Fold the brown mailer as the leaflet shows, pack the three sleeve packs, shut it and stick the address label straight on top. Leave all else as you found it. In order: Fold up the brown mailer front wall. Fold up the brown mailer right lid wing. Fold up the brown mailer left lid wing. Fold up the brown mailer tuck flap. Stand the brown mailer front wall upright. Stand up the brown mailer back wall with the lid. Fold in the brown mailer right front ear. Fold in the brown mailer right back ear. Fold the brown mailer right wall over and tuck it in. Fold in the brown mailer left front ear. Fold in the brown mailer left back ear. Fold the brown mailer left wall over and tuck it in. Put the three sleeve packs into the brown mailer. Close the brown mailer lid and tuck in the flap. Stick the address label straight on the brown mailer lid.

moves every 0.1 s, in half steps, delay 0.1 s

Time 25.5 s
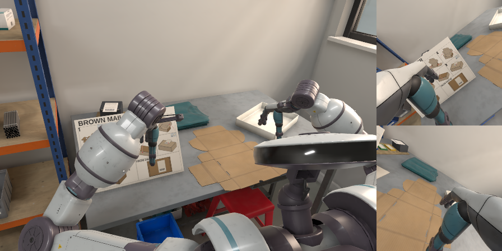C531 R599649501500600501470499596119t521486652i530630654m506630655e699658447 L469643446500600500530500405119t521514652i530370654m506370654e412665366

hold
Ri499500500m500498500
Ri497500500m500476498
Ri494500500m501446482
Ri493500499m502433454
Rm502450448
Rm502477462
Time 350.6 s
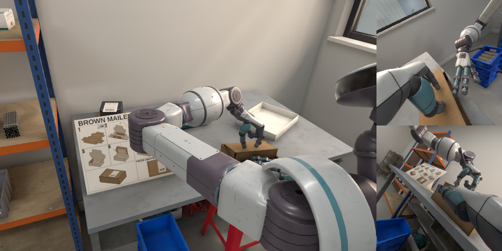C531 R601702474448581527428441536035t573628592i538677619m507688627e738685382 L579667499503599486402500478022t521472653i522412654m509446592e473610424

R538484481m496505495 L500520496
R555472486496502498500m497502497e552450482 L500524494504500502500t500502500
R566456501493502489500m502498503 L503526492504500502500
R571442518488500479500m503497503 L502526494506500500500t500500499i499500500
R566432531484500471500 L500528496t500499500i500501500
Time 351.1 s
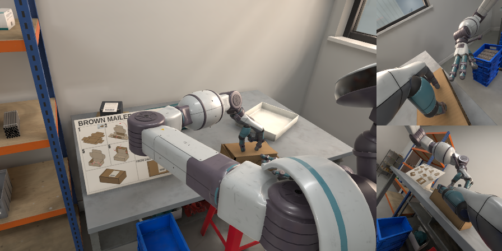C531 R614695471452584525426446539036t573628592i538677619m505691625e750671381 L579673498503599489402500479028t521475653i522408655m509446593e472613423

R561430539483500466500 L498528498504500502500
R559430543481502464500 L500524498t500499500i500502500
R553436538483500466500 L500516500
R532458523490500479500 L500512500i500503500e500500500
R511484507 L498512500e500498500
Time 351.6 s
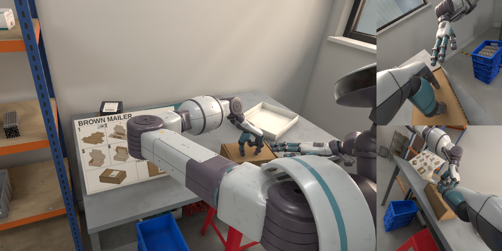C531 R629680479475596513415472545035t573628592i538677619m506690626e756655397 L579678497502600491402500479026t521473653i522409655m509446593e471615422

Li500502499
L498510500i500503499
L498504500
R500500502 L498494500
L498480500
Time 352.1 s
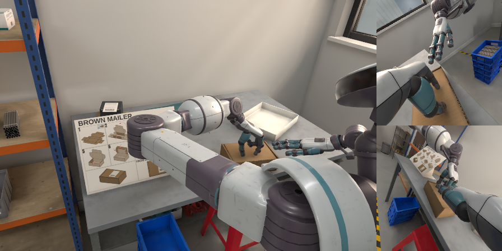C531 R630678479479597511414476545035t573628592i538677619m506690626e756653399 L579678497502600491402500478025t521473653i522410654m509446593e471614422

L496460500
L490434497i500500501e489466493
L484424497e489460493
L488446497e491472493
L496482498
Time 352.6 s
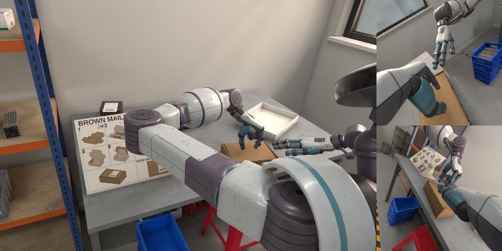C531 R631678480479597511414476545035t573628592i538677619m506690626e756652399 L577664497502600492402500478025t521473653i522411655m509446593e469607421

hold
Li500500499
hold
hold
Rt505497501i499497503m500498503
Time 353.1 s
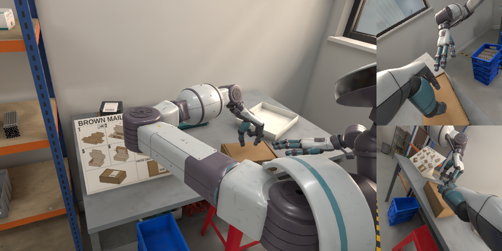C531 R631678480479597511414476545035t573628592i538677619m506690626e756653399 L576664497502600491402500479025t521473653i522412654m509446593e469607421

Rt524475515i494487514m499473520
Rt525439539i489474524m499408525
Rt497405555i488464526m501374483
Rt442389549i490465521m503398447
Rt426412525i494476511m503453443
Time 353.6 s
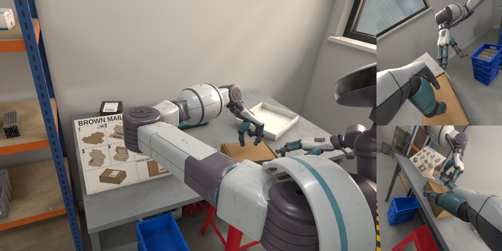C531 R630678480479597511414476545032t598575627i527653641m506601651e756652399 L576664497502600491402500479025t521473653i522411654m509446593e469607421

Rt444451505
Rt475479496i499497501
Rt491493497m500500498
R516490505t496504500i500490502 L482492497t500497500i500501500
R551464516500502500500t498509501i500486502 L449476486t500494500i500505500
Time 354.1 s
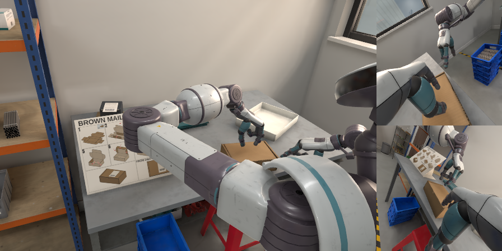C531 R631678480479597511414476545084t524488652i521630653m509554594e756652399 L576664496502600491402500479025t521473653i522411654m509446593e469607421

R576446532500510502500t499512501e542426477 L420464469502496500500t500491500i501508500e445482439
R576444552498522504500t500512500i500492500 L412470449502488500500t500498500i500501500e430478420
R563454567498532504500t500511500i500492500 L415484435502482500500t501490498i501509498m500500497e425482406
R552462578498538504500t500511500i500490500 L422494427504478502500t500500501i500501500m500501500
R544470580498540504500t500511500i500489500 L426500424504474502500t500498501i500502501m500500501
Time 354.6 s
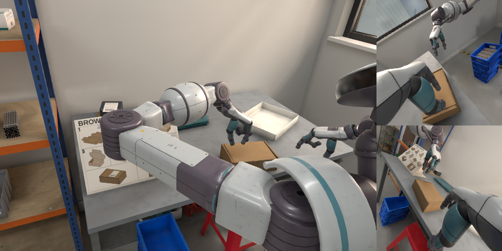C531 R646666490478597514421474556060t522503653i522613655m509554593e763639395 L559657487502600493404500472015t521466653i523417654m509445593e455603405

R542472580498540504500t500512500i500489500 L428498422504474502500t500500501i500500501m500500502
R540472577500542504500t500511500i500489500 L428500420502474502500i500500501e443490383
R540470577500542504500t500510500i500489500 L428500420502474502500t501486496i502512497m500500497e451488382
R540472579500542504500t500509500i501489500 L428500420504474502500t500499500i500501500m500500499e456492372
R540470581500542504500t500509500i501489500 L428498422504474502500m500500501
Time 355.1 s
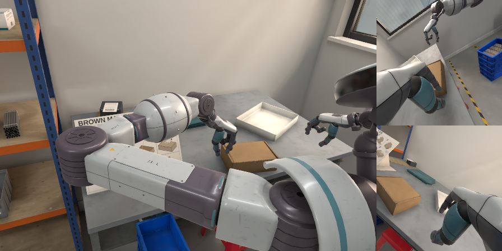C531 R658658512479596519450473582033t522521653i522594655m509554593e759643401 L538657465501600498415500448002t522457652i524425654m509446592e437601369

R538472579500542504500t500509500i501489500 L443500435502480502500t499507502m500500502
R538472577500542504500t500509500i500495500 L469502463500490500500m500500501
R539472581500542504500t500498500i500499500
R539474583500542504500t500505499i501493499m500500498
R531480569500534502500t499500500i500499500m500500499
